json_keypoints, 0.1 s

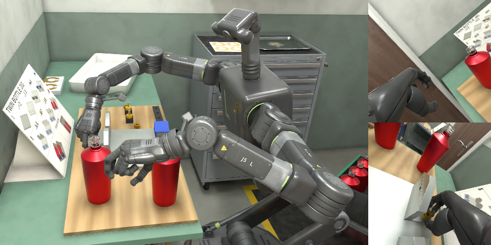R 603 -57 51, 0 1 -100, 36 93 1, 14, tips 10 32 123, 25 65 126, 4 57 122, -10 43 56, -22 42 51. L 513 397 238, 41 -8 -91, -89 15 -42, 40, tips 15 -19 124, 24 -75 126, 7 -74 125, -10 -40 66, -21 -39 59. Base. Camera 535 1123 762, -19 -87 -46, -98 19 5
{"right": {"points": [602.3, -58.0, 170.8, 596.7, -72.7, 50.6, 608.7, -41.2, 50.9], "thumb": [9.6, 31.8, 123.1], "index": [24.7, 64.6, 125.7], "middle": [3.7, 56.5, 122.4], "ring": [-10.0, 42.6, 55.8], "little": [-21.8, 41.9, 50.8]}, "left": {"points": [463.2, 406.1, 346.5, 486.0, 401.5, 225.0, 539.8, 392.3, 250.4], "thumb": [14.6, -19.1, 124.1], "index": [23.8, -74.6, 125.5], "middle": [6.6, -74.0, 124.9], "ring": [-9.8, -40.0, 65.8], "little": [-21.3, -39.3, 59.4]}, "base": [0.0, 0.0, 0.000]}

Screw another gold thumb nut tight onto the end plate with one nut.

{"right": {"points": [600.1, -55.4, 171.6, 593.7, -73.6, 51.6, 607.4, -37.6, 51.6], "thumb": [14.6, 28.8, 124.1], "index": [20.7, 66.6, 125.7], "middle": [3.7, 60.6, 123.4], "ring": [-10.1, 42.9, 55.4], "little": [-21.3, 41.7, 51.3]}, "left": {"points": [462.6, 406.6, 346.7, 485.5, 401.9, 225.2, 539.3, 392.7, 250.6], "thumb": [14.7, -19.2, 124.1], "index": [23.8, -74.6, 124.9], "middle": [6.6, -74.1, 124.9], "ring": [-9.9, -40.1, 65.1], "little": [-20.7, -39.4, 59.6]}, "base": [-0.2, 0.1, 0.000]}
